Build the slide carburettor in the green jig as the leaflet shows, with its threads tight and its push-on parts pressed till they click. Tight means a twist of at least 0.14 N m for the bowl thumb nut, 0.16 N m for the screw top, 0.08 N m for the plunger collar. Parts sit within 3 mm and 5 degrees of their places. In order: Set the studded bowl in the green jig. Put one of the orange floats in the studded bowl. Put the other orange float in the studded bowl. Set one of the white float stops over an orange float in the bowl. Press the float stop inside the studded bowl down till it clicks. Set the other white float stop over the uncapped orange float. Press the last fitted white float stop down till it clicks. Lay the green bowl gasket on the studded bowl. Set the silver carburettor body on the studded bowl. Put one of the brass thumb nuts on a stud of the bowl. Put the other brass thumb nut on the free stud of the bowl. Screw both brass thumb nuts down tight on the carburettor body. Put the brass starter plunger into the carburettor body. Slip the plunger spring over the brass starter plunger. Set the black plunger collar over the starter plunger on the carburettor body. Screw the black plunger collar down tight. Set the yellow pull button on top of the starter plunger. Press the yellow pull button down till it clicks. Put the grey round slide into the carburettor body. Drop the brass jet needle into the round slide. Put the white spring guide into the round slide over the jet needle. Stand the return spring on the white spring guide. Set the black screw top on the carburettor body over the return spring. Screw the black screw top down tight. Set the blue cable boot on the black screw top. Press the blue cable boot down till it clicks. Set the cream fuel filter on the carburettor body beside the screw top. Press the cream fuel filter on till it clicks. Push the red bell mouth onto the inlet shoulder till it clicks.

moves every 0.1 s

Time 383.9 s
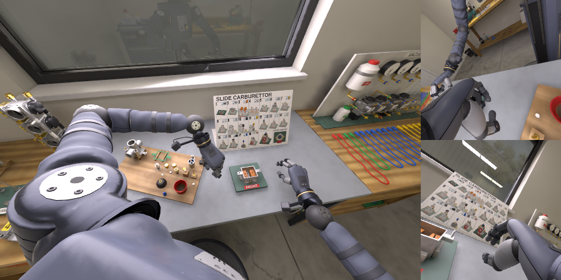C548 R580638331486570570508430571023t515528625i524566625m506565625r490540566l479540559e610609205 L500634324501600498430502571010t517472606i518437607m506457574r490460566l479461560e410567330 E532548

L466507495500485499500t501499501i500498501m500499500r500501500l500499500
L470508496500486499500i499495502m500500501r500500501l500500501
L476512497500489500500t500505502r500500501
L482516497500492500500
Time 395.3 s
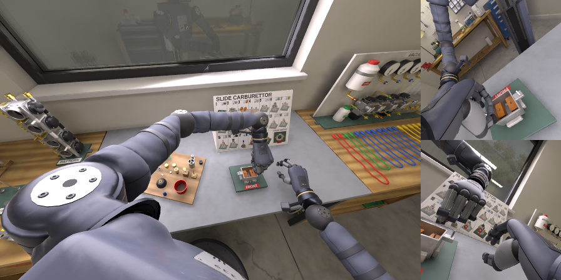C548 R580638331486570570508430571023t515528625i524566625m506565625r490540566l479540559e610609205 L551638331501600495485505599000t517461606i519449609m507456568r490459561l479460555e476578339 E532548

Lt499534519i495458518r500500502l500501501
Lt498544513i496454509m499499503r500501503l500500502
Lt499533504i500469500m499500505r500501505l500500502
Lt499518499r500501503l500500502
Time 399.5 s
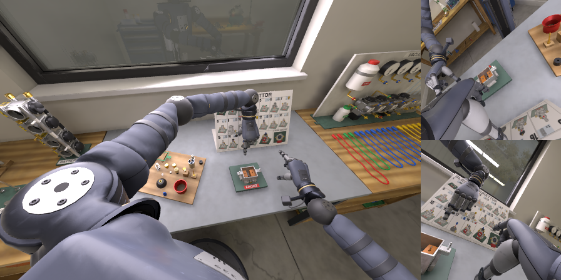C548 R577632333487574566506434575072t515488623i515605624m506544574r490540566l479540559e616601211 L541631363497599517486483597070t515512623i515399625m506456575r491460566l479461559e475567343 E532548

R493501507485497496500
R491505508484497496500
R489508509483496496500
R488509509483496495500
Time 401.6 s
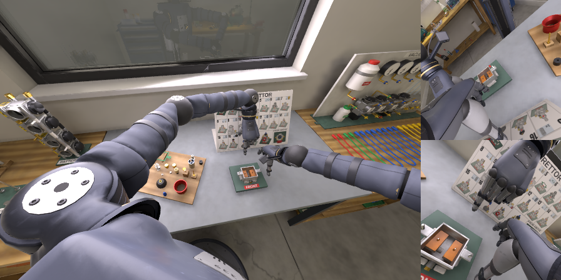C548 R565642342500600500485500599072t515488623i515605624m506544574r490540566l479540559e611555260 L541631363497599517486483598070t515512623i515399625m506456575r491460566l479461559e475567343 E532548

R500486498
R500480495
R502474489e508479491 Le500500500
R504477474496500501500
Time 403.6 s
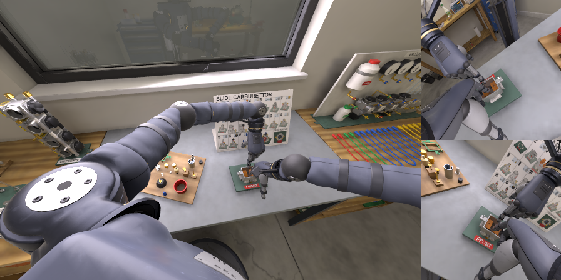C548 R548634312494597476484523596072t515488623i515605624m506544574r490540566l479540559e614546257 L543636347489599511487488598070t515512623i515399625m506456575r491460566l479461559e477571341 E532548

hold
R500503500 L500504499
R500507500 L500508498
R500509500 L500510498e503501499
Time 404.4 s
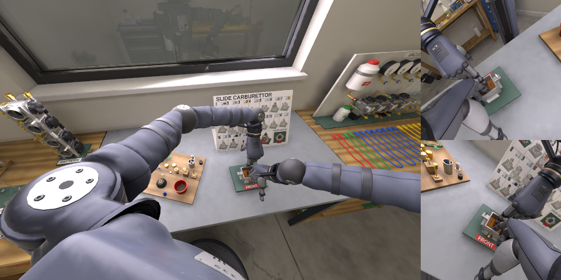C548 R548640312494597476484523596072t515488623i515605624m506544574r490540566l479540559e613550258 L543643346489599511487488598070t515512623i515399625m506456575r491460566l479461559e478574340 E532548

R500505500 L500506500
R500504500 L500505500
R500504500 L500505500
R500504500 L500505500
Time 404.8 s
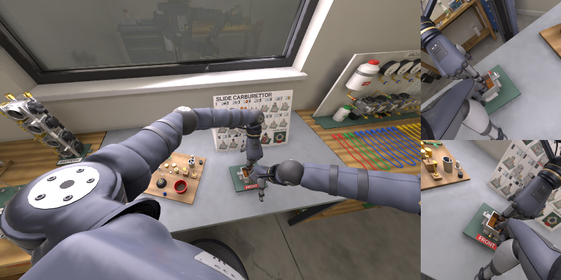C548 R548642313494597476484523596072t515488623i515605624m506544574r490540566l479540559e613552258 L543645346489599511487488598070t515512623i515399625m506456575r491460566l479461559e479575340 E532548

R500504500 L500504500i500495498
R500503501 L500502500i500495498
R500501502 L500501500i500494498
R500500502 Li500494498
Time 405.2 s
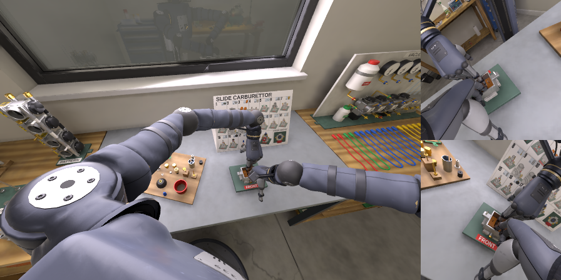C548 R548643313494597476484522596072t515488623i515606624m506544574r490540566l479540559e613552259 L543646346489599511487488598071t515512623i515395624m506456575r491460566l479461559e479576339 E532548

R499500502 Li500496499
R499500502 Li501500500
R500500503 Li500502501
R500500503
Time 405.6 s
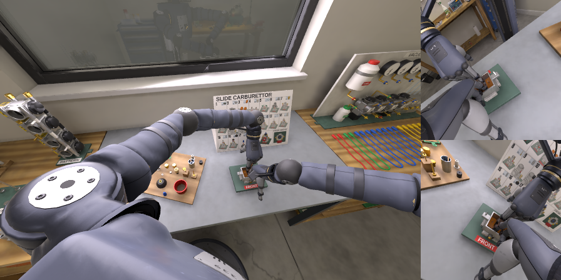C548 R548643314494597476484522596072t515488623i515605624m506544574r490540566l479540559e612553259 L543646346489599511487488598072t515512623i515394624m506456575r491460566l479461559e479576339 E532548

R499500502
hold
hold
hold
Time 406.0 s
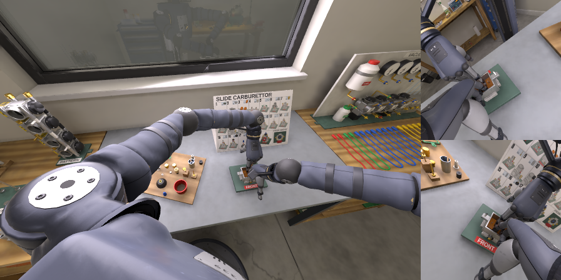C548 R548643315494597476484522596072t515488623i515605624m506544574r490540566l479540559e612553260 L543646346489599511487488598072t515512623i515395624m506456575r491460566l479461559e479576339 E532548

hold
Ri500501500
hold
hold
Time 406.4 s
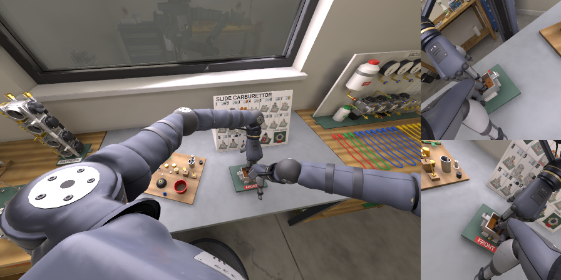C548 R548643315494597476484522596072t515488623i515605624m506544574r490540566l479540559e612553260 L543646346489599511487488598072t515512623i515395624m506456575r491460566l479461559e479576339 E532548

hold
hold
hold
hold
R500499500
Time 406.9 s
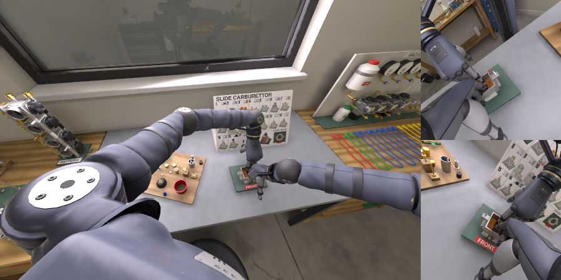C548 R548643315494597476484522596072t515488623i515605624m506544574r490540566l479540559e612553260 L543646346489599511487488598072t515512623i515395624m506456575r491460566l479461559e479576339 E532548

Ri501502499 L500500501
R500498499 L499500502
R500498499i500501500
R501498498 L499500501
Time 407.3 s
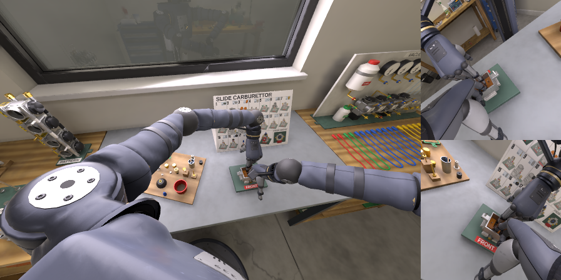C548 R548642314494597476484523596071t515488623i516603625m506544574r490540566l479540559e612552259 L543646347489599511487488598072t515512623i515395624m506456575r491460566l479461559e479576339 E532548

R501499496
R501500495 L500501500
R501500496
R500500497
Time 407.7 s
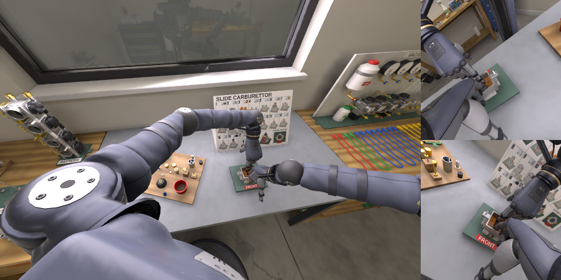C548 R549642313494597476484523596072t515488623i515606624m506544574r490540566l479540559e613552258 L543646347489599511487488598072t515512623i515395624m506456575r491460566l479461559e479576339 E532548

hold
hold
R500500500
hold
R500500501497500500500 L500500500
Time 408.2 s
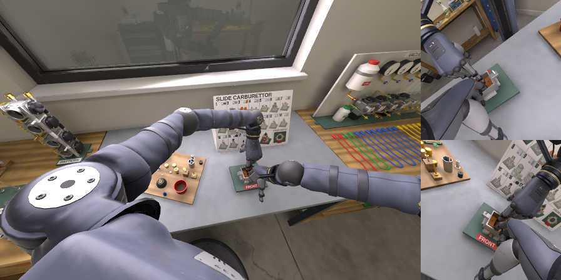C548 R549642312494597476484523596072t515488623i515606624m506544574r490540566l479540559e613552258 L543646347489599511487488598072t515512623i515395624m506456575r491460566l479461559e479576339 E532548

R500500502494499499500e493492509 L500501500
R500500502493499499500
R500499502494499499500 L500501500
R500501501496500499500
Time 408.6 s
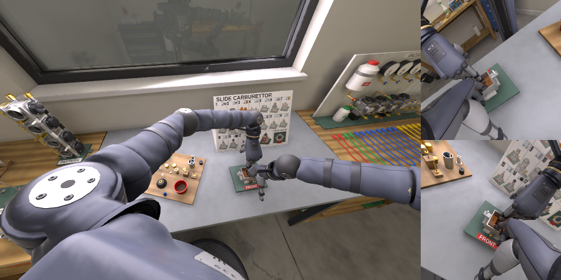C548 R549643313496594467483532593072t515488623i515606624m506544574r490540566l479540559e611550261 L543647347489599511487488598072t515512623i515395624m506456574r491460566l479461559e479576339 E532548

Lm501501500
R500503500 L500501500
R500503500
R500503500 L500501500
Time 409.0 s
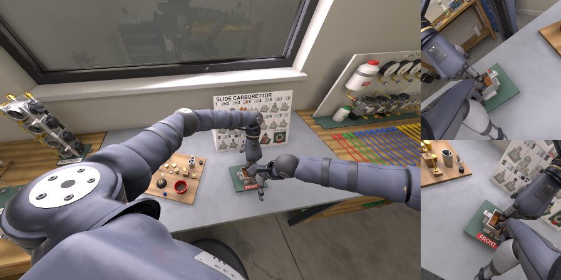C548 R549644313496594466483533593072t515488623i515606624m506544574r490540566l479540559e610551262 L543647347489599510487488598071t515512623i515395624m507457574r491460566l479461559e479576339 E532548

R500502500
hold
Lm499499500
Li500499500
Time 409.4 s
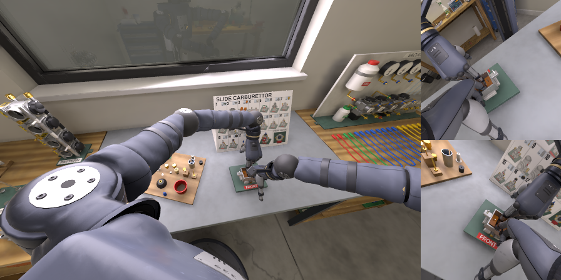C548 R549644313496594466483532593072t515488623i515606624m506544574r490540566l479540559e610551262 L543647347489599510487488598071t515512623i515395624m506457574r491460566l479461559e479576339 E532548

hold
hold
R500500500 L500501499
R500500501 L500501498
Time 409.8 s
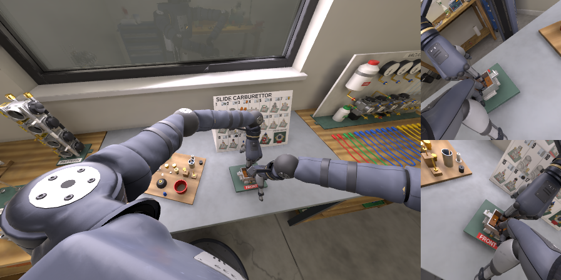C548 R549644313496594466483532593072t515488623i515606624m506544574r490540566l479540559e610551262 L543647347489599510487488598072t515512623i515394624m506457574r491460566l479461559e479576339 E532548

hold
R500500501 L500501498
R500500501 Lm500499501
R500500501 L500501497
